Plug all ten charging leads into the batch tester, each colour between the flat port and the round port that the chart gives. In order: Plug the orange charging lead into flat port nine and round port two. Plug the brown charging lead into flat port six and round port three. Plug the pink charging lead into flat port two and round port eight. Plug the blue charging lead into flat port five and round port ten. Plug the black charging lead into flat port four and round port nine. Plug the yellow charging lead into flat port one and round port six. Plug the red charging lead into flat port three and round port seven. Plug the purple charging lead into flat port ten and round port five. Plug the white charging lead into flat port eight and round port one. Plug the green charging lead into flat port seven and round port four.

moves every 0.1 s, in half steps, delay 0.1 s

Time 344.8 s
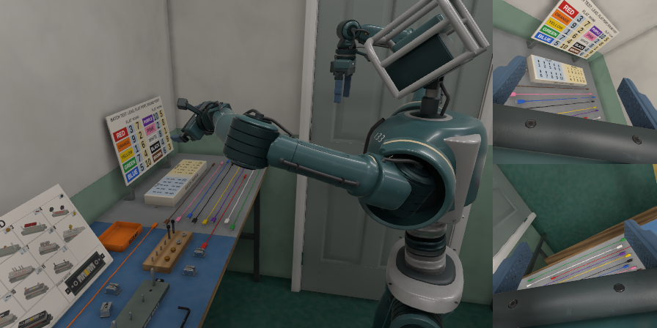C520 R577552550500600499453499412110e651511553 L446567512440532573545437564110e496542399

L466634356481434443500
L464642332473432447500
L478636324472434451500
L499622330472438455500
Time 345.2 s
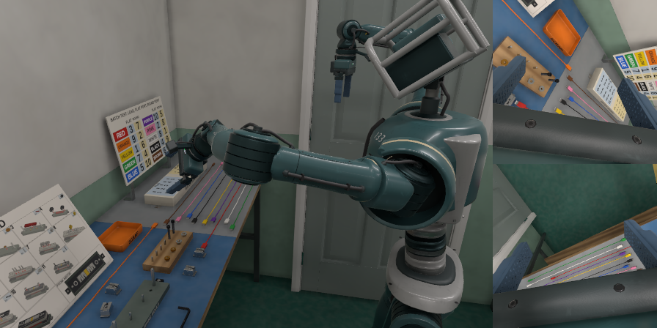C520 R577552550500600499453499412110e651511553 L439596480434568533478441578110e496546391

L518604342473446459500
L531586360473452464500
L539568378474458467500
L540552396477464472500e505506482
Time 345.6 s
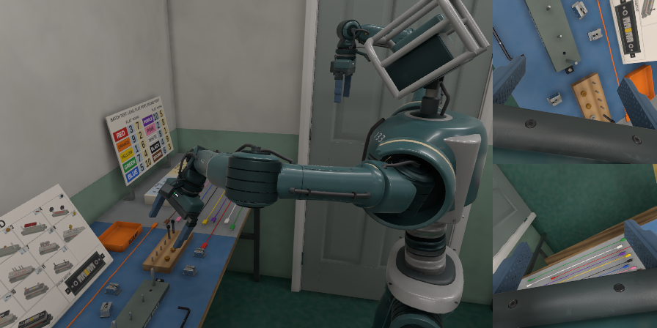C520 R577552550500600499453499412110e651511553 L443620445455589493432470567110e497552383

L538540414481470478500
L534528434484478481500
L528520451489484485500
L518512470493488491500
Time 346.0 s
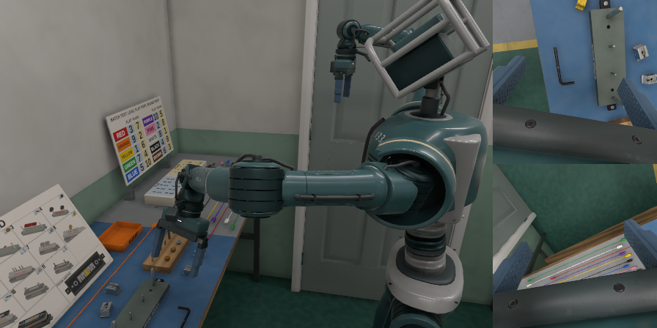C520 R577552550500600499453499412110e651511553 L452629426476593471415494552110e498554378

L508506486496494494500
L501502496
hold
hold
